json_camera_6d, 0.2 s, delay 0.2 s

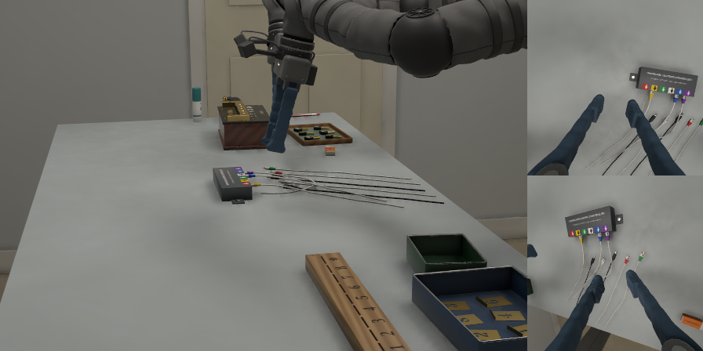R 39 -138 1892, -2 99 -17, -22 16 96, 40. L 20 -65 1628, -22 95 22, -15 -25 96, 40. Camera 1284, -1 -97 -26
{"right": {"position": [0.039, -0.138, 1.892], "rotation": [-0.975, -0.053, -0.214, -0.220, 0.159, 0.962], "gripper": 0.040}, "left": {"position": [0.020, -0.065, 1.628], "rotation": [-0.964, -0.179, -0.199, -0.150, -0.252, 0.956], "gripper": 0.040}}

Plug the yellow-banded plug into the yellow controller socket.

{"done": true}
